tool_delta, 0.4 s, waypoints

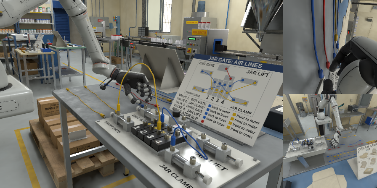R 24 361 1039, 48 57 -67, 81 0 58, 11, tips 25 44 155, 25 90 156, 9 62 105, -14 57 94, -30 55 85. Base. Camera 390, 1 29 96, 100 -2 0

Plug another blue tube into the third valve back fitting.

R519500516499500500501t500500500i500499500m500500500r500500500l500500500 B500500500
